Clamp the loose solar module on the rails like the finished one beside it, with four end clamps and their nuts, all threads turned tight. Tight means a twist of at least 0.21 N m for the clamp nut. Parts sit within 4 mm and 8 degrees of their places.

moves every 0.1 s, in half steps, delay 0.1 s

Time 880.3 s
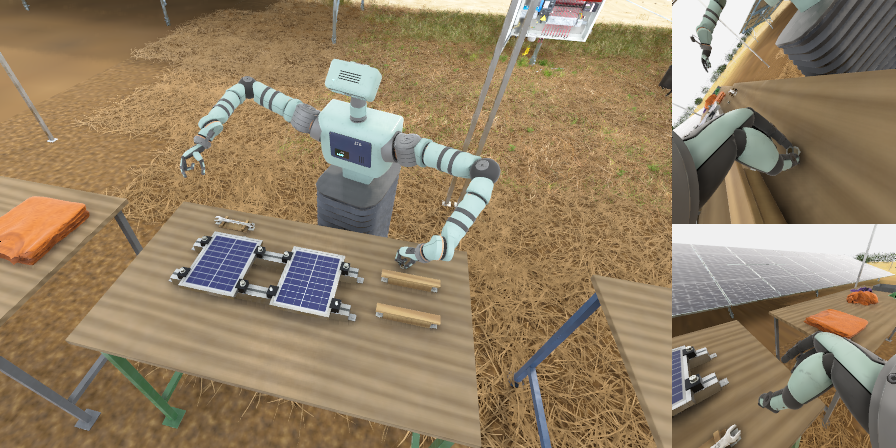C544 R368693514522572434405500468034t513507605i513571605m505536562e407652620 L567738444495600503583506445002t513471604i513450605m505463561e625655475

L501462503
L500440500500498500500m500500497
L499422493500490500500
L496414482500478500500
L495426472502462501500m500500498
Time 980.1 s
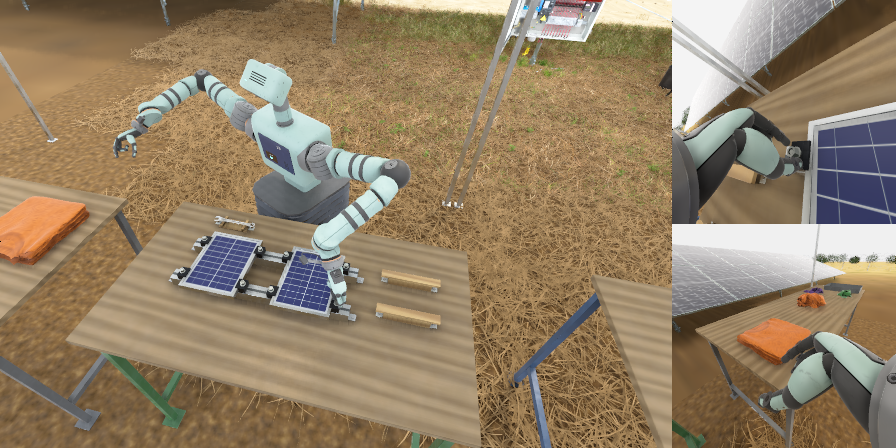C544 R290693543505572430400500494034t513507605i513571605m505536562e354652635 L507722394503600495455506589012t513478605i513443605m505463558e549648459

L499496502500468500500m500500502
L499496502500438500500
L500496500500410500500m500500502
L500498500501400498500m500500502e433514438
L499498502501396498500
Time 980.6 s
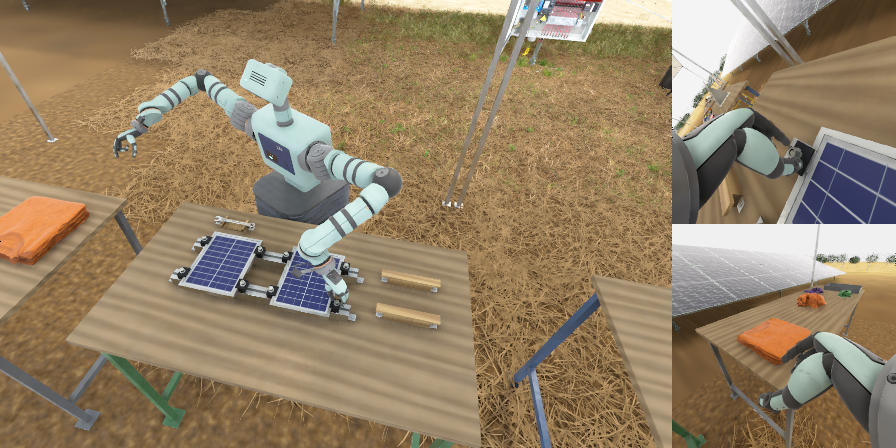C544 R290693543505572430400500494034t513507605i513571605m505536562e354652635 L507722394505600499411505545012t513478605i513443605m505463561e538651448

L499494502500396500500m500500502
L501498503500396500500
L501498503501398498500
L501498503501398498500
L502498501501398498500
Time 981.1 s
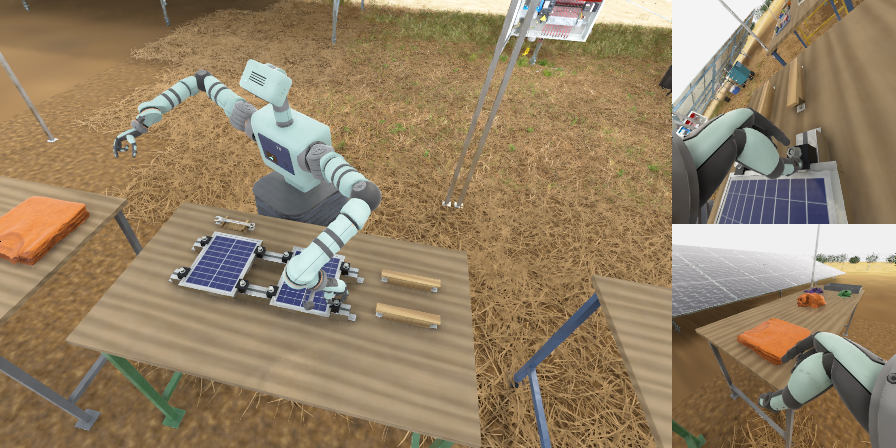C544 R290693543505572430400500494034t513507605i513571605m505536562e355652636 L506722394504600503409505459012t513478605i513443605m505464562e526654439

L500496500500400500500
L500496500498400499500
L502498501498400499500
L504498502500398500500
L504498502500398500500
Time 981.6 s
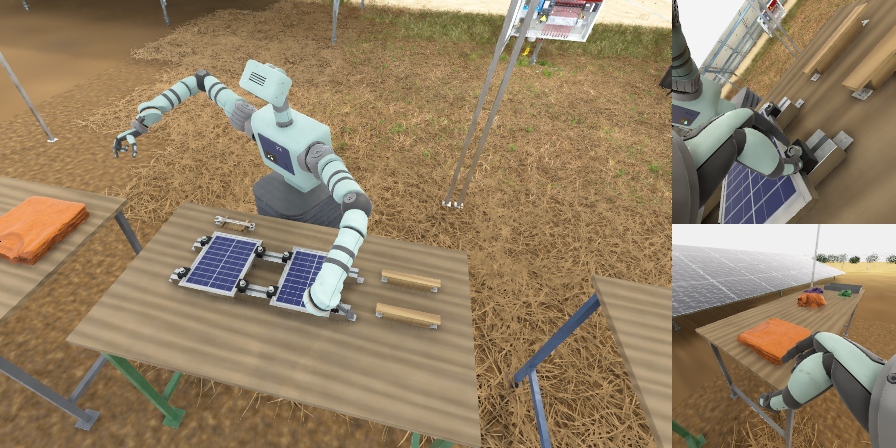C544 R290693543505572430400500494034t513507605i513571605m505536562e355652636 L506722394500600506493506400012t513478605i513443605m505464562e521662435

L504498502500400500500
L504498502500400500500
L504496502499398502500
L504496502497398501500
L501496503498398499500
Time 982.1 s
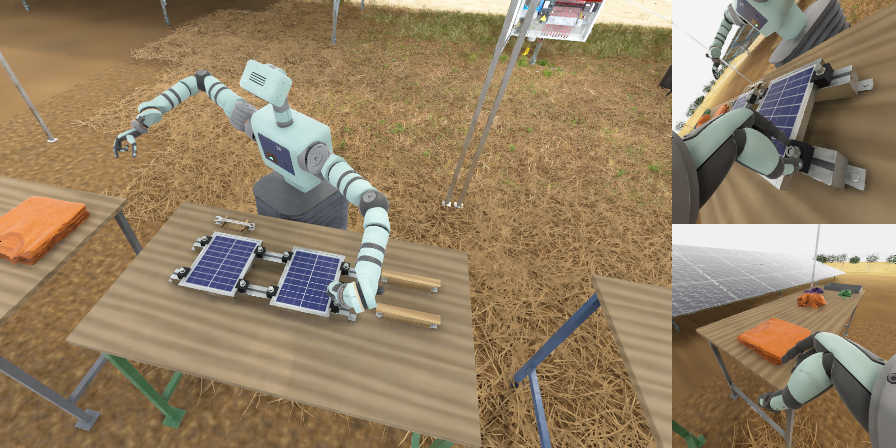C544 R290693543505572430400500494034t513507605i513571605m505536562e355652636 L506722393496600504571506430012t513478605i513443605m505464562e533664441

L499494502499400502500
L499494502499422502500
L501498503499448502500
L501500503499474502500
hold
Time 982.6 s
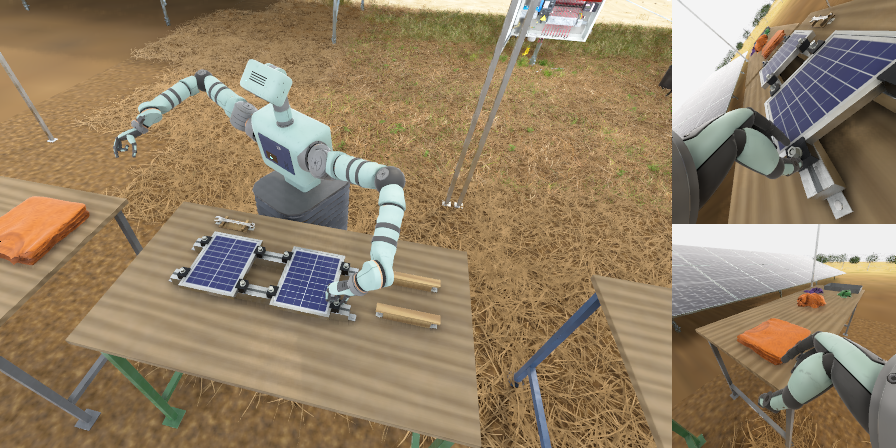C544 R290693543505572430400500494034t513507605i513571605m505536562e354652635 L506722393494600500600506494012t513478605i513443605m505464562e545650454

L501498503498500499500
hold
hold
L501496503500492500500t500497500i500502500
L501498503501486498500t500495500i500504500
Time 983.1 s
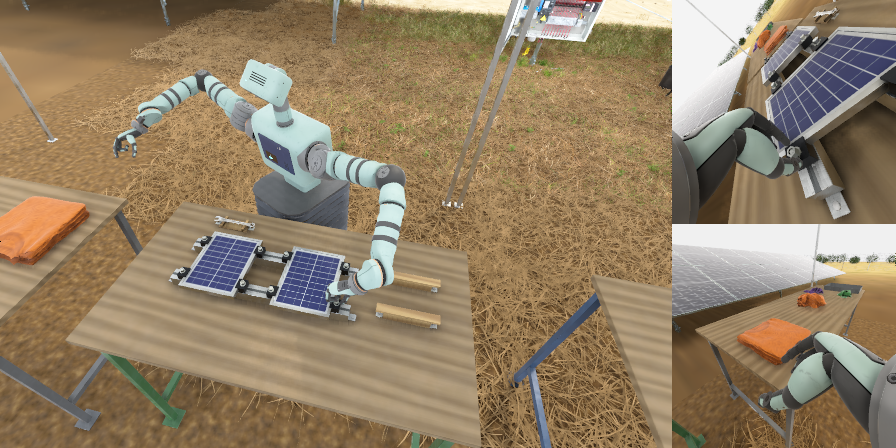C544 R290693543505572430400500494034t513507605i513571605m505536562e354652636 L506722393494600500600506495012t513478605i513443605m505464562e545650454

L501500503501490498500t500495500i500504500
L502498501t500495500i500504500
Lt500495500i500504500
L501496503499504502500t499501500i500504500
L501496503499520502500i500505500
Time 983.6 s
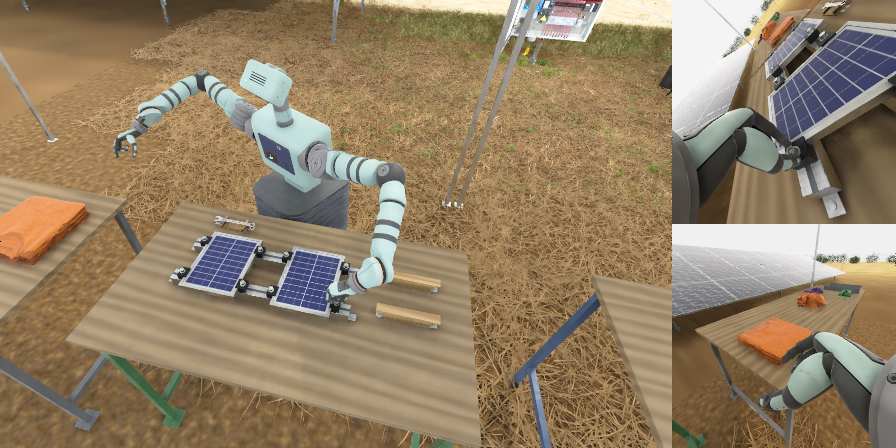C544 R290693543505572430400500494034t513507605i513571605m505536562e354652635 L506722393495600500600505501004t513472605i513448605m505463562e545648455

L499498502498542499500t500499499i500502500
L499498502498568499500t501491498i501505498m500500499
L502498501500588500500t501485496i502510496m500500497e462562449
L502500501500594500500t501482494i503514494
L499498502501596498500t501485495m500500497
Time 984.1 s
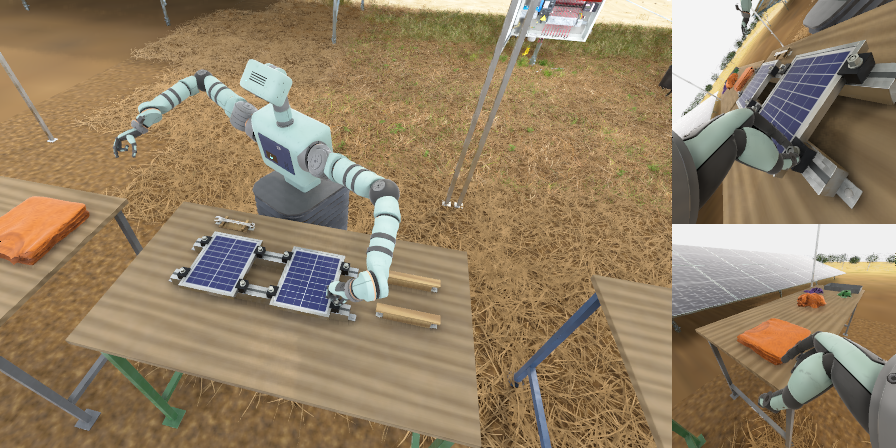C544 R290693543505572430400500494034t513507605i513571605m505536562e354652635 L506722393495600502579505439001t513470604i514450605m505463560e538661444

L500498504501596498500i502515494m500500497
L498498504500596500500
L498498504500598500500m500500497
L500496504499598497500
L500496504499598497500
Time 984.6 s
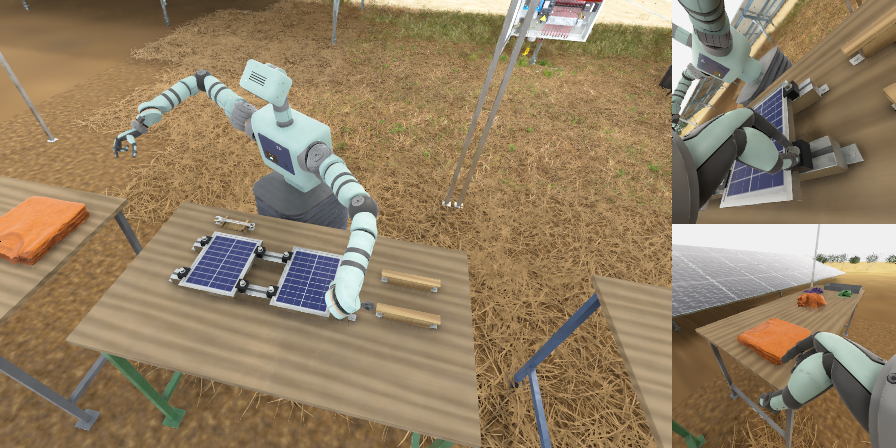C544 R290693543505572430400500494034t513507605i513571605m505536562e355652636 L506722393499600505501505400001t513471604i513450605m505463556e523664436

L500498504500598500500m500500498
L503498504500598500500
L503498504500598500500
L503498504500598500500m500499498
L503498504500596500500
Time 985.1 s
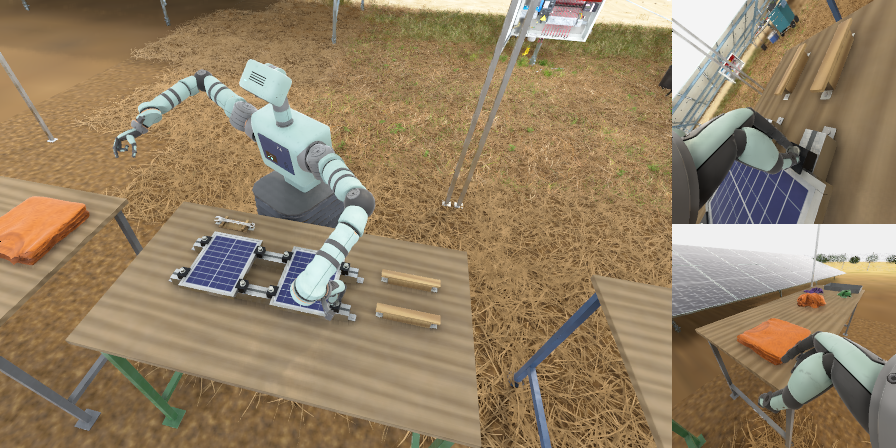C544 R290693543505572430400500494034t513507605i513571605m505536562e355652636 L506722394503600504427505432001t513471605i513450605m505463554e522658436

L503498504500596500500
L504498502500596500500
L504498502500596500500
L504498502499596502500
L504498502499596502500
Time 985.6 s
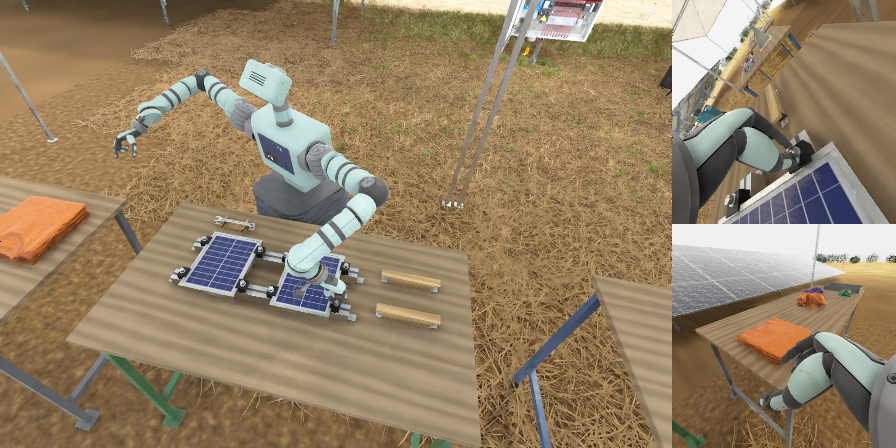C544 R290693543505572430400500494034t513507605i513571605m505536562e355652636 L506722394505600500402505517002t513471605i513451605m505462553e532653442

L504498500500596500500
L504498500500596500500
L504498500499596502500
L504498500501596503500
L504498500501592503500e546492562
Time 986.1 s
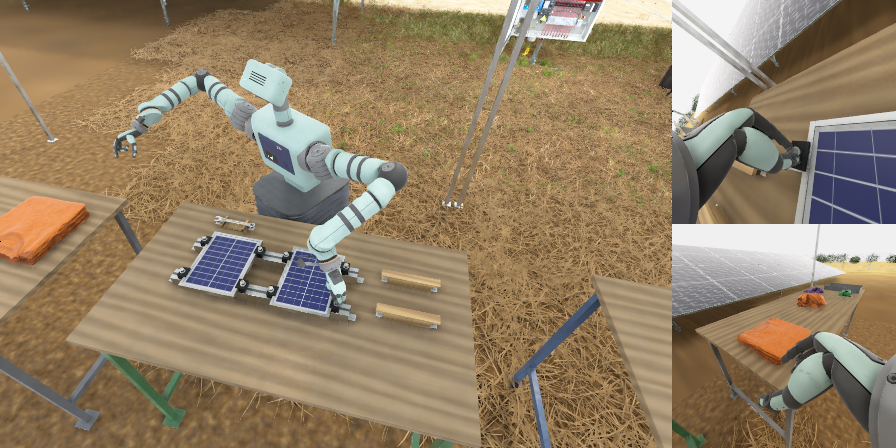C544 R290693543505572430400500494034t513507605i513571605m505536562e354652636 L506722394504600496454505589002t513471605i513451605m505462553e547649456

L504498500499574502500
L503498499499554502500
L503496499501528503500
L503496499501508503500
hold
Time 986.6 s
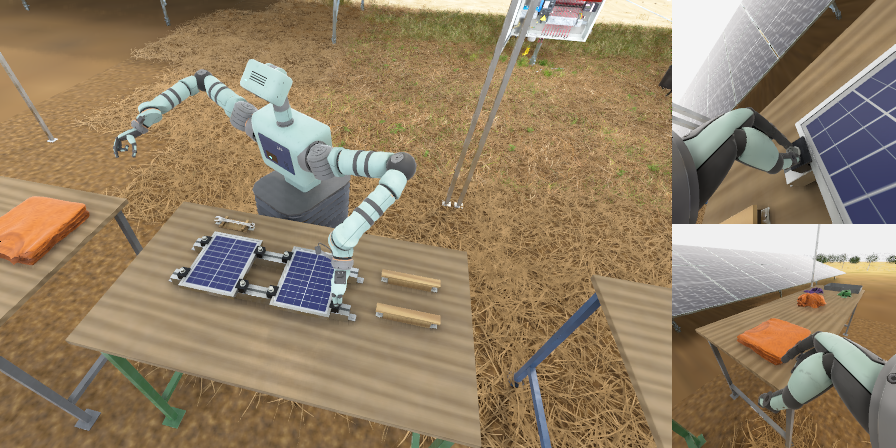C544 R290693543505572430400500494034t513507605i513571605m505536562e354652635 L506722394501600496504504600002t513471605i513451605m505462553e554647467

hold
Lt500492498i501507498
Lt500501500i500501500
Li500499500
Lt500501500i500498500
Lt500501500i500498500
Lt500502500i500497500
Lt500505499i500496500m500501503
Li500496500
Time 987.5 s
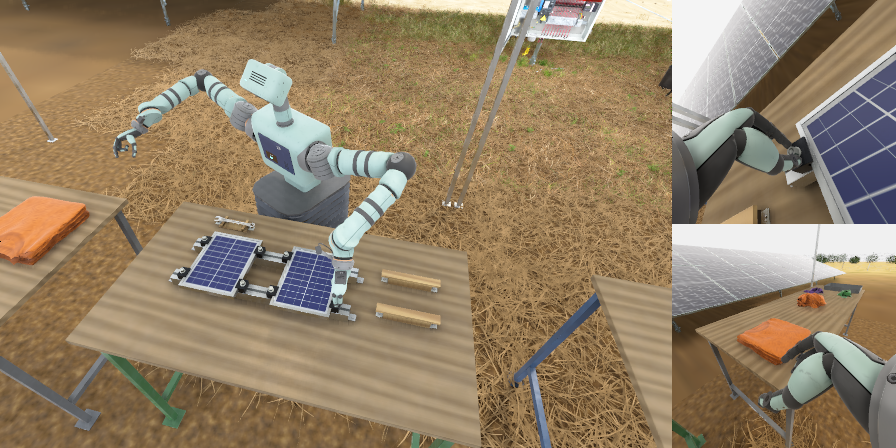C544 R290693543505572430400500494034t513507605i513571605m505536562e354652635 L506722393500600496504504600007t513475605i513448605m505462553e554647467

Lm500501506
Lt499501500m500500504
L501496503500494500500m500500504
L501494503500484500500m500499503
L501496503500464500500m500500502
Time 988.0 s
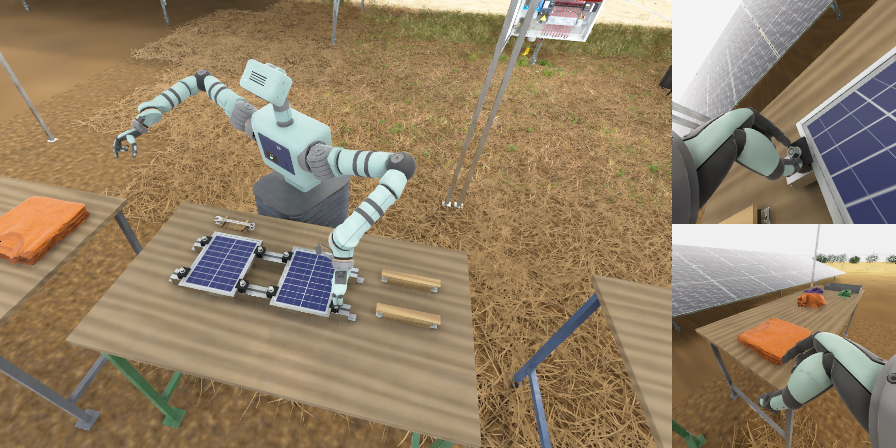C544 R290693543505572430400500494034t513507605i513571605m505536562e354652635 L506722393501600496502504600013t513479604i513444605m505463559e554647467

L501498503500440500500m500500502
L500496500498426499500
L500496500498420499500
L501498503501420498500m500500501
L501498503501420498500
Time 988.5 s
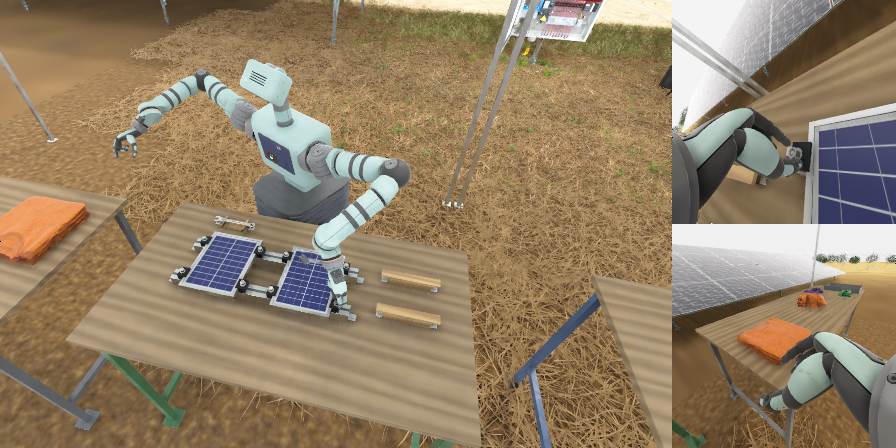C544 R290693543505572430400500494034t513507605i513571605m505536562e354652635 L507721393503600496443505582012t513479604i513444605m505463562e546649455

L501498503500430500500
L499498502500450500500
L501498503501470498500
hold
hold
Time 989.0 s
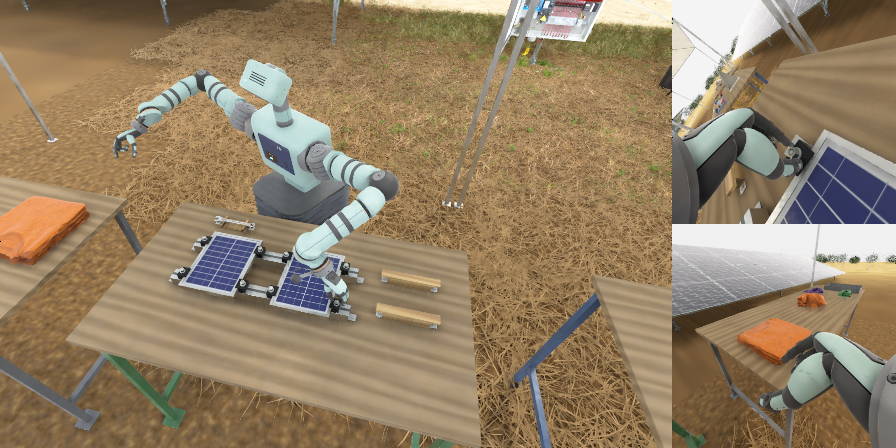C544 R290693543505572430400500494034t513507605i513571605m505536562e355652636 L507722394505600499411505546012t513479604i513444605m505463562e539652448

hold
L499500502498498499500t500495500i499504500
L499502502497496501500
Lt500495500i500504500
Lt500496500i500505500
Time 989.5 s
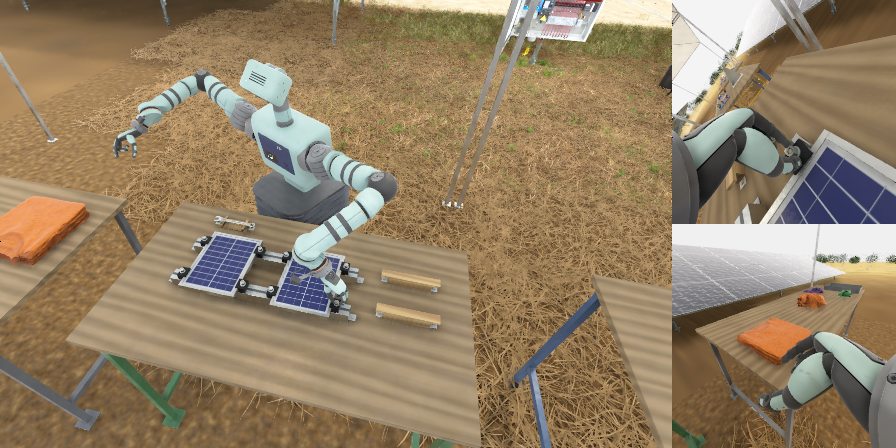C544 R290693543505572430400500494034t513507605i513571605m505536562e354652636 L506722394505600498411505544006t513474604i513447605m505463562e538652447

Lt500496500i500505500
Lt500496500i501505500
Lt500496499i501505499
L502498501t502485494i503516493m500500498
Lt503475488i505525487m500500497
Lt503472486i505527485
Lm500500497
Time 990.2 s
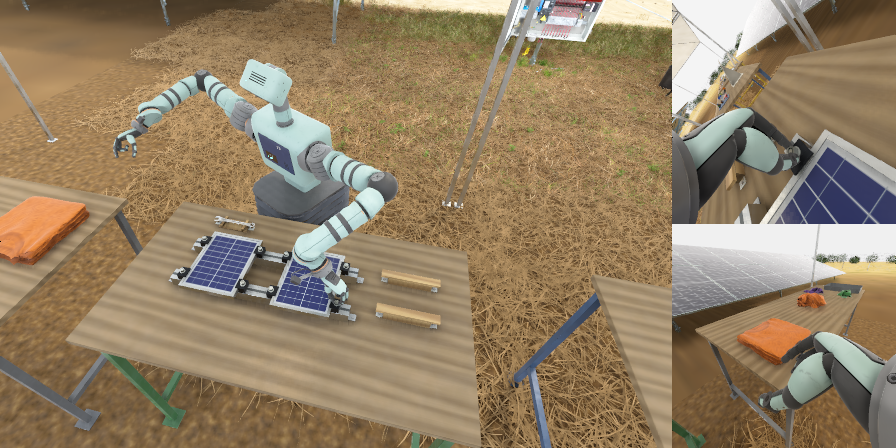C544 R290693543505572430400500494034t513507605i513571605m505536562e354652636 L506722394505600498411505544001t513471604i513452605m505463560e539652448

hold
L502496501500502500500m500500497
L502496501500510500500
L502496501500520500500
L502496501500530500500t504473487m500500498
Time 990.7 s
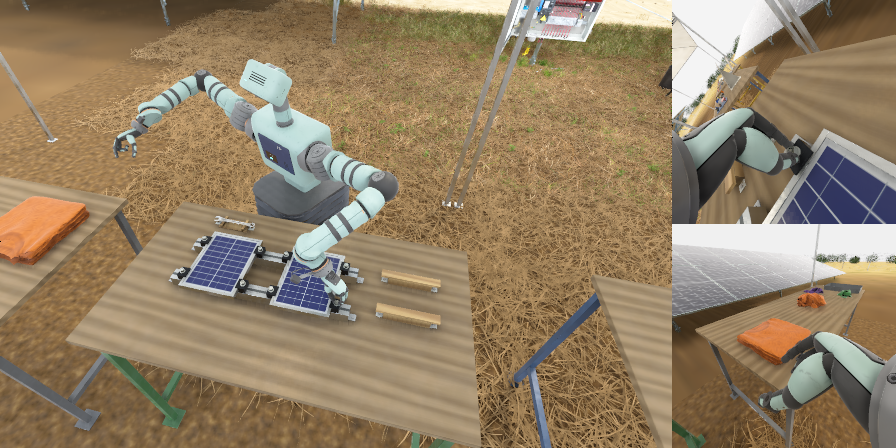C544 R290693543505572430400500494034t513507605i513571605m505536562e354652636 L506722394505600498414505551001t512471604i514452605m506463557e540651449

L502496501500536500500
L502496501499538502500
L502496501499540502500m500500498
L502496501500540500500
L502498501500538500500
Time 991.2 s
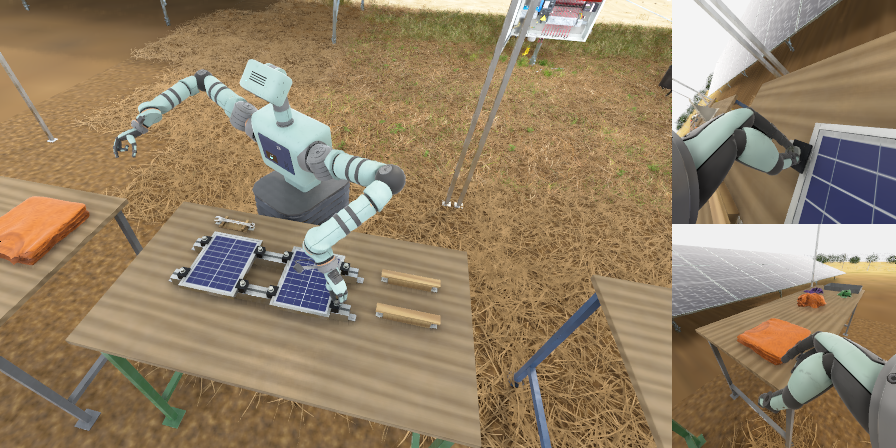C544 R290693543505572430400500494034t513507605i513571605m505536562e354652636 L506722394503600496435505576001t514471604i514452605m506463554e544649454

L500498500500538500500e520498522
L500496500499540502500
L500496500499540502500
L502496501500538500500
L500496500500538500500
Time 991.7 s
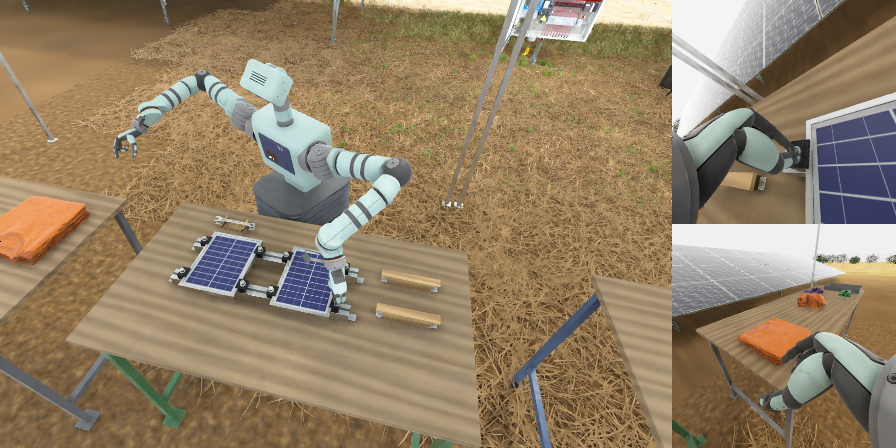C544 R290693543505572430400500494034t513507605i513571605m505536562e354652635 L507722394502600495467505594001t516471604i514452605m506463554e550648461

L500496500500538500500
L500496500499532502500t499472487m500499499
L497496501499526502500
L497496501500522500500
L498496499500518500500t497473487i506527485
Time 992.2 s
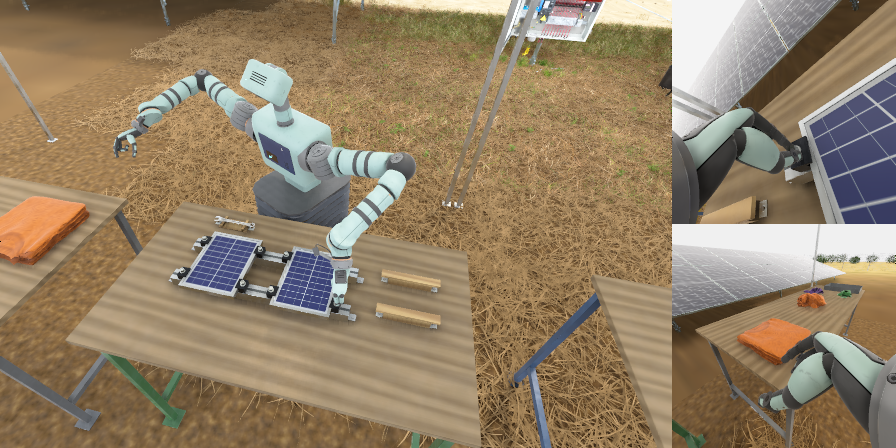C544 R290693543505572430400500494034t513507605i513571605m505536562e354652635 L507722394500600495496505600001t518470604i513452605m506462553e554647466

hold
hold
L497496501t495473487
hold
Lt496479491i504521490
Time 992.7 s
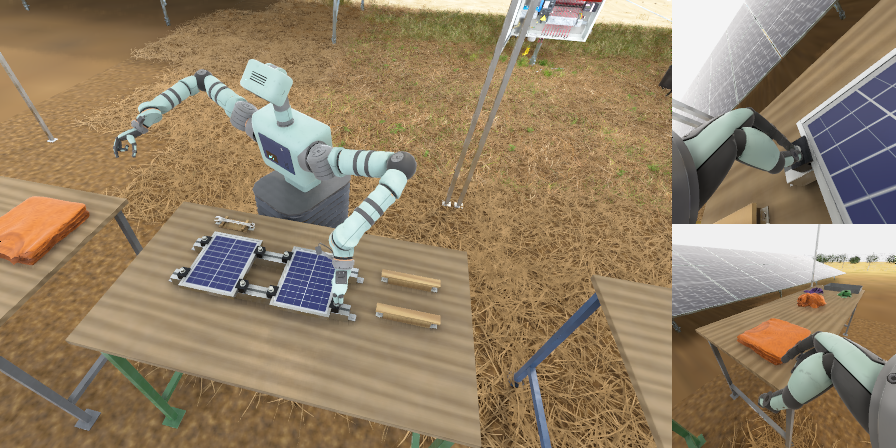C544 R290693543505572430400500494034t513507605i513571605m505536562e354652635 L507722393500600495502505600001t518471604i513452605m506462553e554647467

Lt498493498i501508498
Lt500501500i500499500
Lt500501500i500499500
Lt500501499i500499499
Lt500502499i500499499
Lt500505500i500495500m500500501
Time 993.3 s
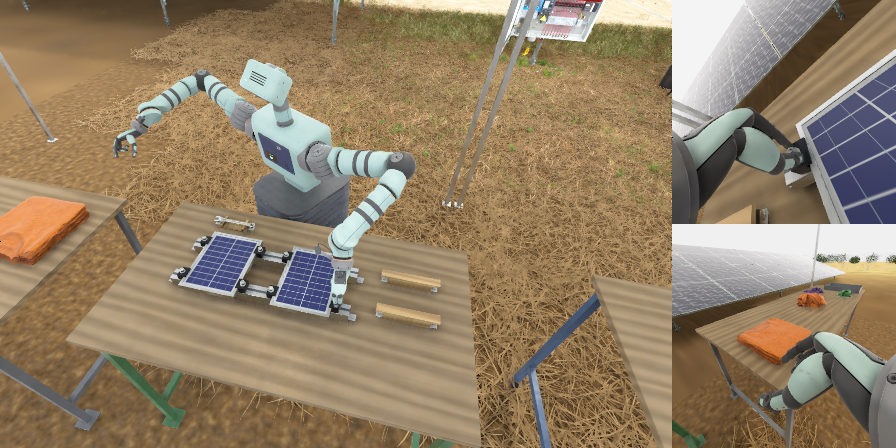C544 R290693543505572430400500494034t513507605i513571605m505536562e354652635 L506722393500600495502505600005t518473604i513449605m506462553e554647467

Lt497505500i499494500m500499503
Lt496504500m500500504
Li500498500m500501507
Lt497500500
Lm500500503
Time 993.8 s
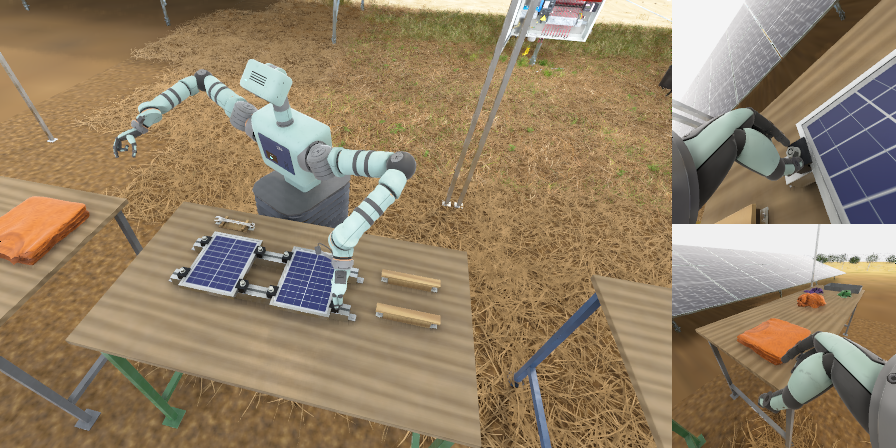C544 R290693543505572430400500494034t513507605i513571605m505536562e354652635 L506722393500600495502505600013t514478604i513443605m506463558e554647467

Lm499500502
L502494501
hold
Lm500500501
L501496503
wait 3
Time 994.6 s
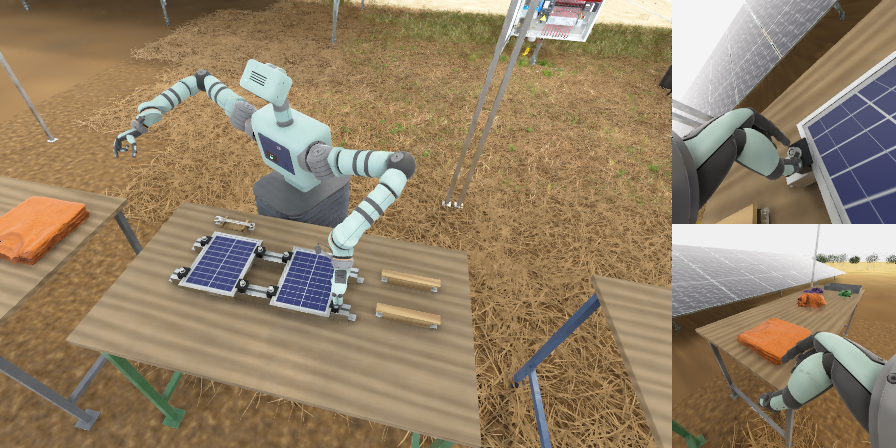C544 R290693543505572430400500494034t513507605i513571605m505536562e354652635 L506721393500600495502505600012t513478604i513443605m505463562e554646467

Ri500501500m500500501
Rt500496500i501506500m499501510
Rt500490500i502510500m499510527
Rt500485499i504515499m498533539
Rt500487498i504510499m499550532
Ri503508499m499544516
Rt500496499m500522502
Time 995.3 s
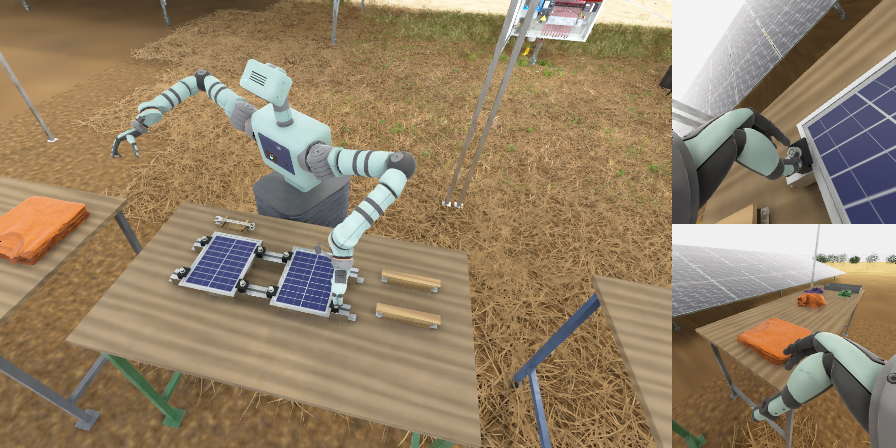C544 R290693543505572430400500494080t513491603i518587605m503580606e354652635 L506721393500600495502505600012t513478604i513443605m505463562e554646467

Rm500509500
Rm500504500
Rm500503500
R504498502500502500500t500509501i500492501m500495499 L502496501t500502500i500498500e504504502
R511500501503510499500t500515501i500487501m500489499 L502488501e505506503
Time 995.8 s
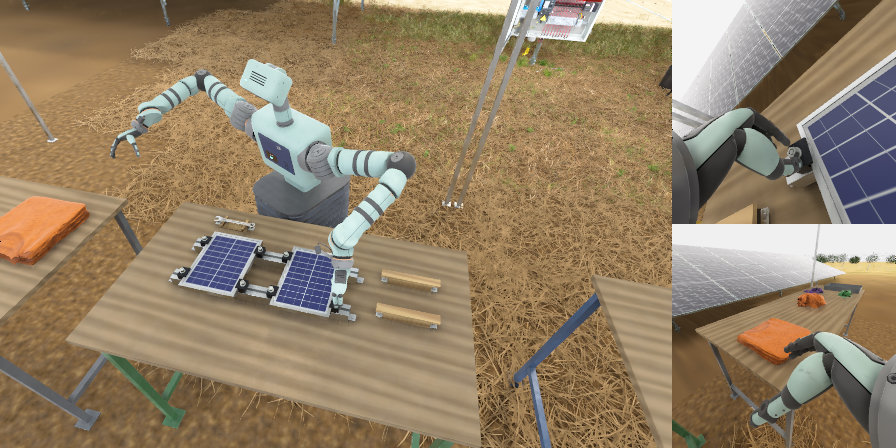C544 R290693543504572430400500494080t513491603i518587605m503588605e354652636 L506721393500600495502505600013t513478604i513443605m505463562e554647467

R525502500508520498500t500516501i500485501m500488500 L497478501502500501500
R541506500514536496500t500513500i500488500m500487500 L486466501506498506500
R551510498517550498500t500513500i500488500m500487500 L470460502512494511500
R555510496517556498500t500506500i500489500m500488500 L446460502517492519500
R557510495517560493500t500505500i500495500m500495500 L430462503522492523500
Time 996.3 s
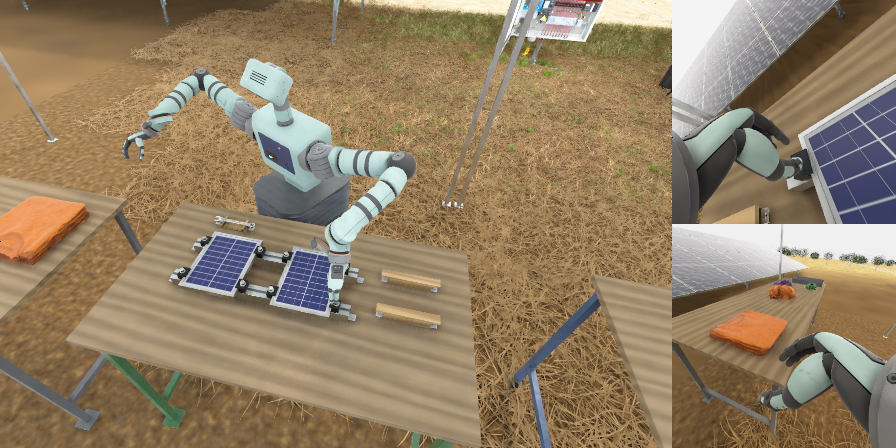C544 R299696543485579440403501525045t513511604i518568605m504570605e354651634 L501714394494600501499499600015t513480604i513441605m505463562e554647467

R557512495518560492500t500504500i500496500m500495500 L426466503523492524500
R559514496517560489500m500496500 L427466504522492526500
R559514496517560486500t500502500i500497500m500499500 L432468504522492526500
R558512498517560486500t500499500i500499500m500500501e467462393 L434468505521492525500
R558512498514558483500t500502500i500498500m500499500 L429468505520494527500
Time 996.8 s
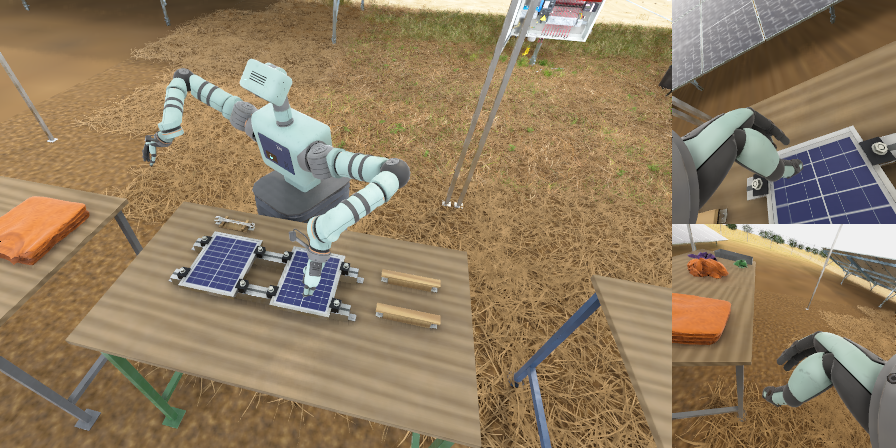C544 R313700543466588466432502573035t513515604i518562605m504564605e342643614 L480705395470593521494476597015t513480604i513441605m505463562e548648459

R557512497512560482500t500508499i499495499m500496499 L429468505519496528500
R556514498511560481500t500501500i500501500m500499500 L426466505516496529500
R556514498509560480500 L426468505516498529500
R555512500505560478500 L428468506517498527500
R553514499501560478500 L437470507513498526500
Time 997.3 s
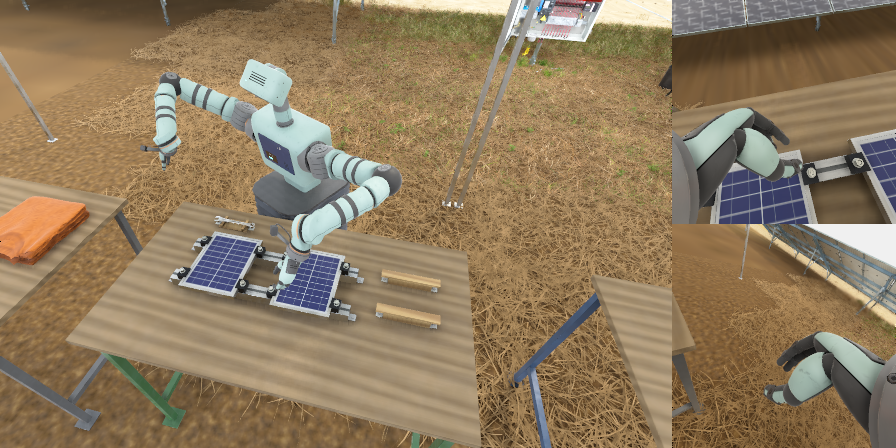C544 R328704543470595494482501598032t513517604i518562605m504563605e338639591 L459697396447577534499459591015t513480604i513441605m505463562e541648451

R553514499499558477500 L453478506510498519500
R555514500498558478500 L472486505505500512500
R554514502495560479500 L488492505502500505500
R554514502494560478500
R551514503491558479500
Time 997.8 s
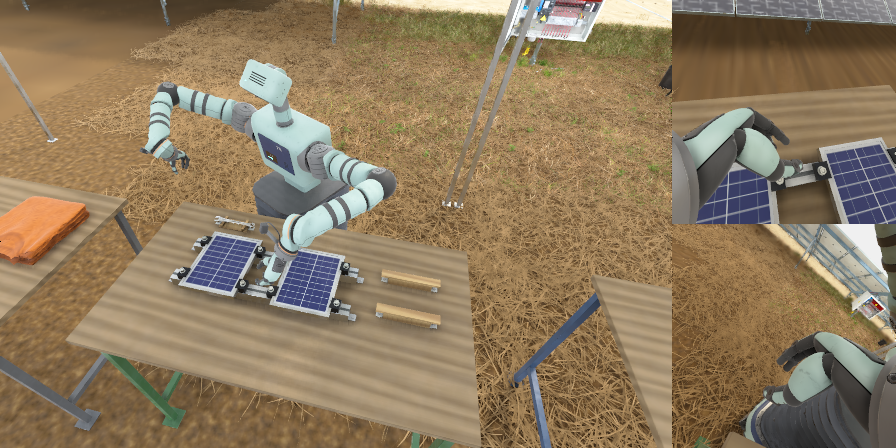C544 R345709543489599504542501591034t513516604i518563605m504563605e334649588 L450693397438568539503453588015t513480604i513441605m505463562e537648448

R545512502489550483500
R533508502492536486500
R521504503496524491500
R511500501498512495500
R504498500
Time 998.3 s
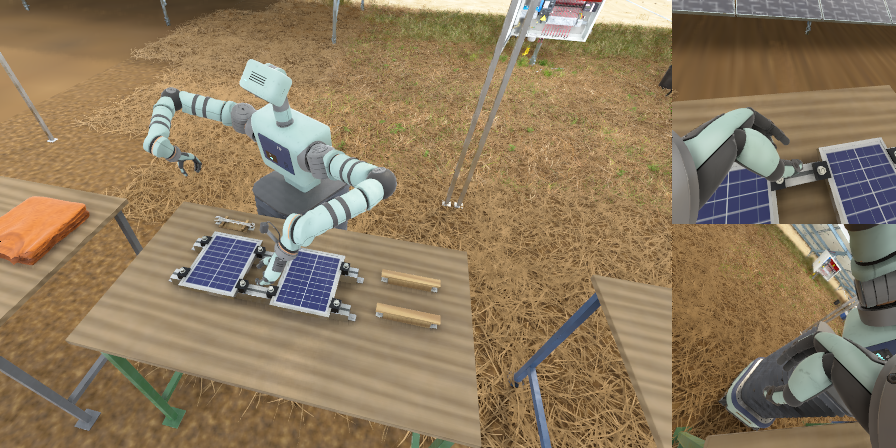C544 R352712543499600500567500574034t513516604i518563605m504563605e333656594 L450693397438568539503453588015t513480604i513441605m505463562e537648448

hold
hold
hold
R501498503 B499501505
B497505516
B494509530
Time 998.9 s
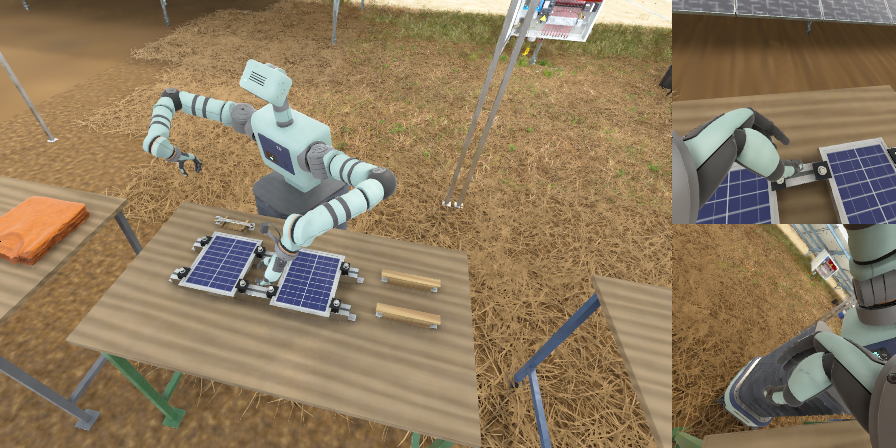C544 R353712541500600500567500574034t513516604i518563605m504563605e333656591 L452693397437568538502453588015t513480604i513441605m505463562e541648449

B490512543
B487515554
B486518564
B485519570
B484520572
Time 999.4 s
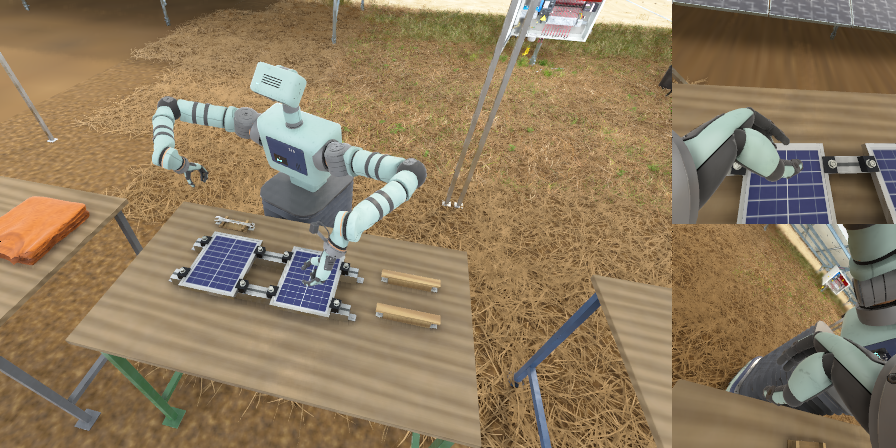C544 R367712523500600500553500585034t513516604i518563605m504563605e338656570 L489693397432568527487453587015t513480604i513441605m505463562e566648463

B483520571
B484519568
B486517562
B488514553
B491511541
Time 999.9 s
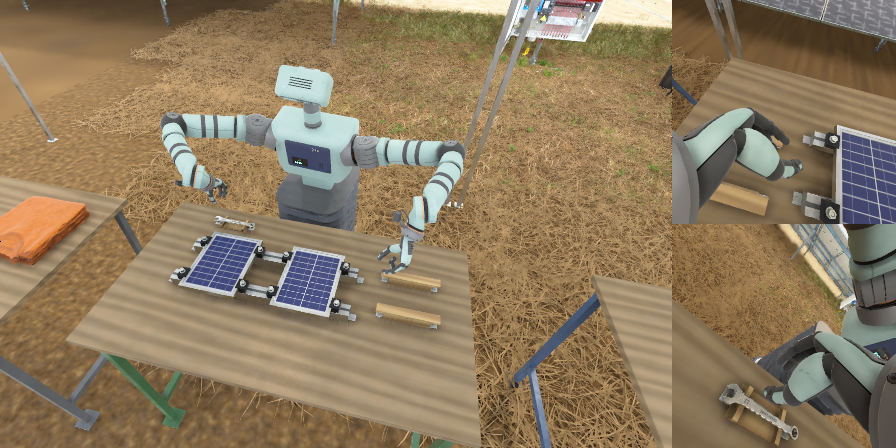C544 R396711497499600500527500596034t513516604i518563605m504563605e356656533 L548693411427568507464453580015t513480604i513441605m505463562e605648497

B494508528
B497504514
hold
hold
hold
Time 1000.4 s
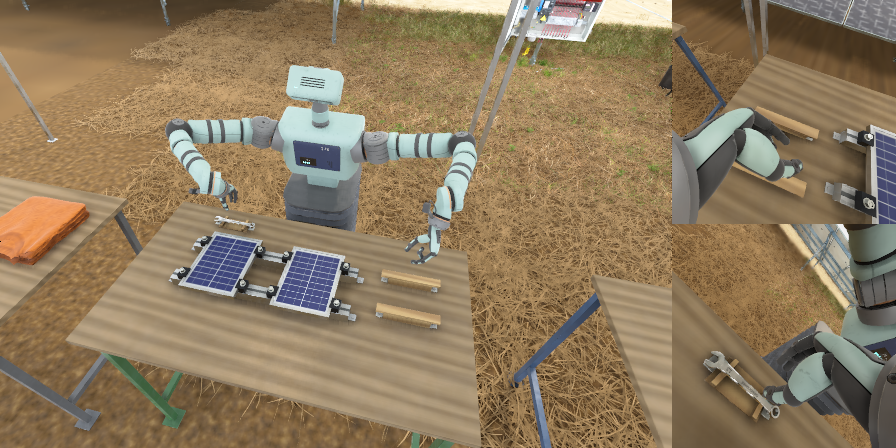C544 R404712492500600500520500598034t513516604i518563605m504563605e361656527 L562693417427568501458453578015t513480604i513441605m505463562e611648505

hold
hold
R503510504
R500526504
R499548506
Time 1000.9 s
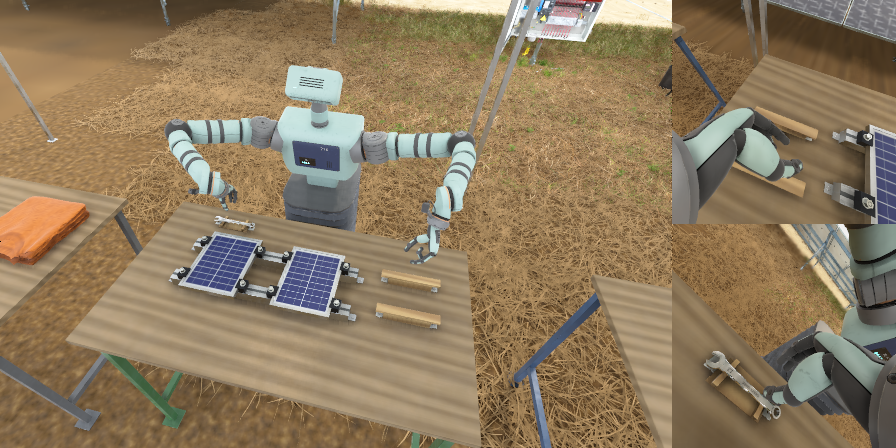C544 R404713492500600500521500598034t513516604i518563605m504563605e361656527 L562693417427568501458453578015t513480604i513441605m505463562e611648505

R501566507
R501568507
R501560507
R500546504
R498532504
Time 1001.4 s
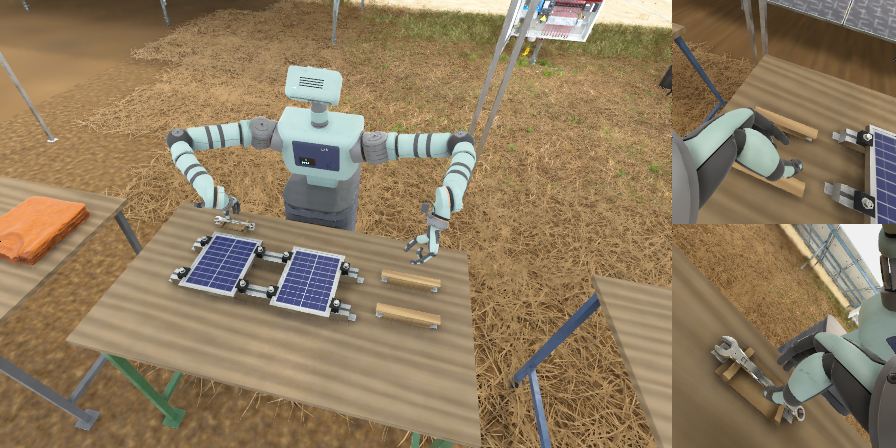C544 R404729494500600500521500598034t513516604i518563605m504563605e360664525 L561693417427568502458453578015t513480604i513441605m505463562e611648505

R499518502
R499510502
hold
hold
hold
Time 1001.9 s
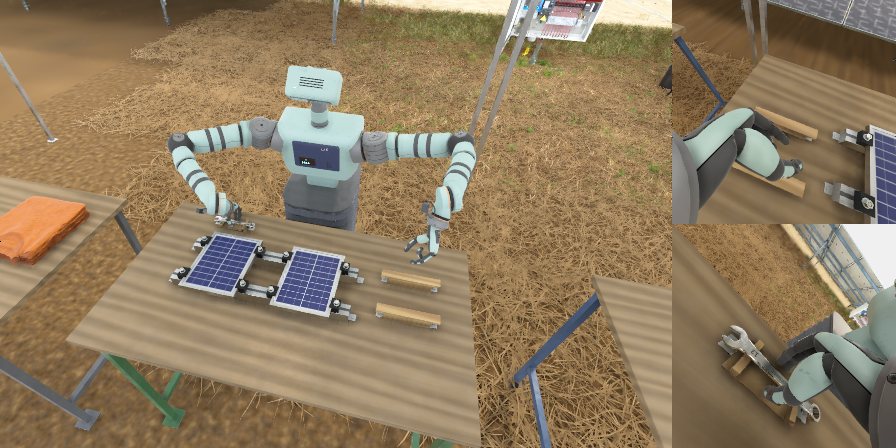C544 R404735494500600500521500598034t513516604i518563605m504563605e360667524 L562693417427568501458453578015t513480604i513441605m505463562e611648505

R501498503
Rt500502500i500497500m500497500
Rt500508500i500492500m500491500
Rt500511500i500488500m500488500
Rt500511500i500489500m500489500
Rt500504500i500494500m500494500
Rt500503500i500497500m500497500
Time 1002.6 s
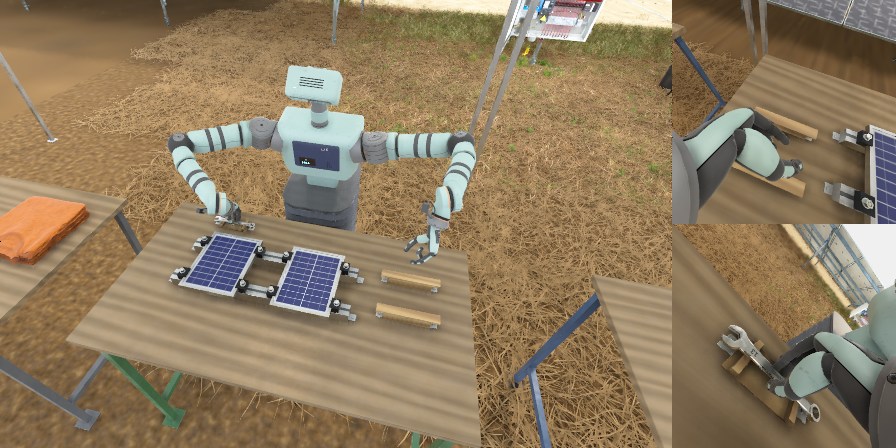C544 R404735494500600500521500598012t513526605i518551606m504551606e360667524 L562693417427568502458453578015t513480604i513441605m505463562e611648505

Rt500504499i499496499m500498499
Rt501514495i499490496m500495497
Rt502521491i499486494m500493496
Rt502517493i499489495m500494497
Ri499489496
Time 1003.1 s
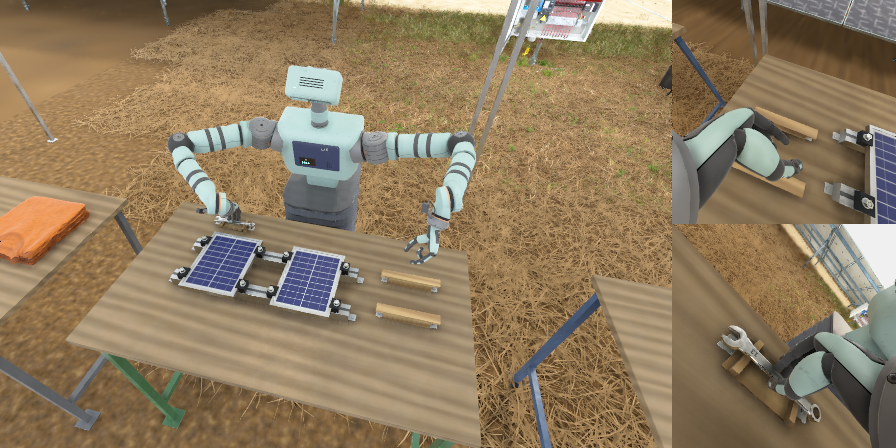C544 R404735494500600500521500598008t513528604i518549605m503549605e360667524 L561693417427568502458453578015t513480604i513441605m505463562e611648505

Rt501516494
Rt501517494i500488496m501494498
hold
Rt501516495
Rt501514496i500489496
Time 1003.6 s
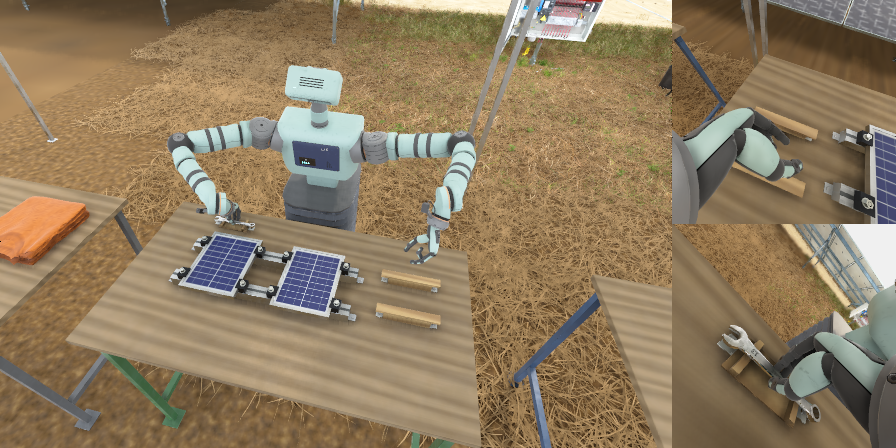C544 R404735494500600500521500598008t513528604i517549605m504549605e360667524 L562693417427568501458453578015t513480604i513441605m505463562e611648505

Rt501513496i500490496m500495498
Rt501512496i500492497
Rt501511496i499493497m500496498
Rt501510497i499494498
Rm500497499
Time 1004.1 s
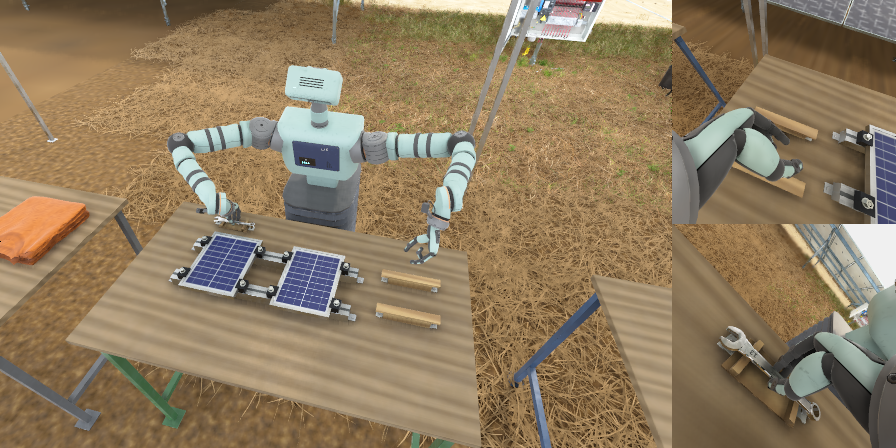C544 R404735494500600500521500598009t513527604i518549605m504549605e360667524 L562693417427568501458453578015t513480604i513441605m505463562e611648505

Rt501512497i500493498m500496499
Rt501512496i500492497
Rm500496498
Rt501510497i499493497
R499496502t501509497i499494498
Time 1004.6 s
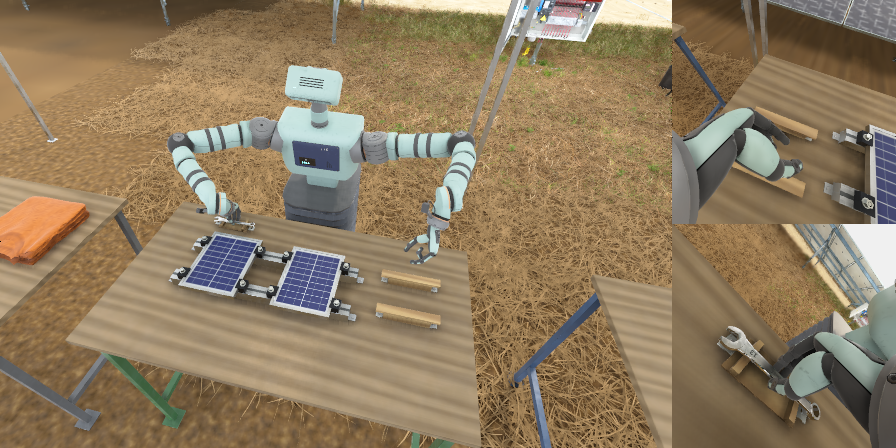C544 R404735494500600500521500598009t513527604i518549605m504549606e360667524 L562693417427568501458453578015t513480604i513441605m505463562e611648505

R499492502t501510497
R499484502t501512496i499493497
R501468503i499492497
R501454503
R501442503500502500500t501513496m500496498
